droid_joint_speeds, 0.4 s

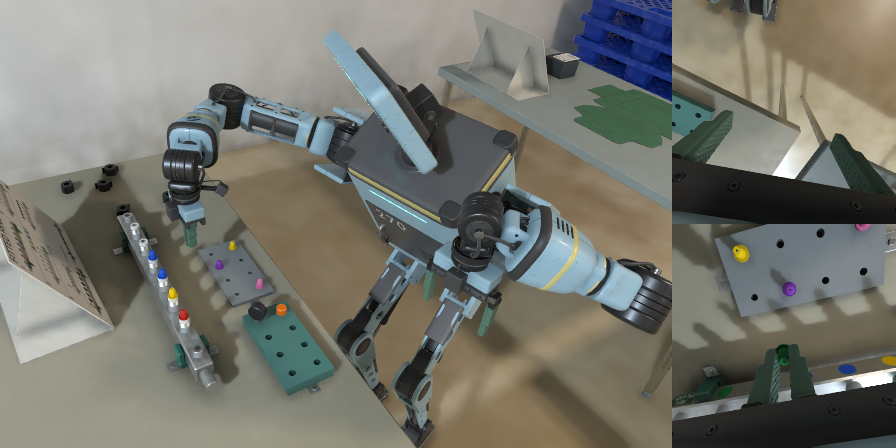R joints 143 60 -107 101 -79 89 -126, 515 -351 108, -1 1 -100, 26 97 0, 12. L joints 159 62 -92 120 121 -107 62, 382 291 257, 0 1 -100, 0 100 1, 110. Torso joints 322. Base. Camera 1110 589 994, -62 -51 -60, -68 73 8

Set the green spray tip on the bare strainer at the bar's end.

[0.06, -0.02, 0.01, -0.84, 0.01, 0.22, -0.78, 0.91, -0.01, 0.00, 0.00, 0.01, -0.01, 0.01, 0.00, 0.00, 0.004, 0.000, 0.000, 0.000]
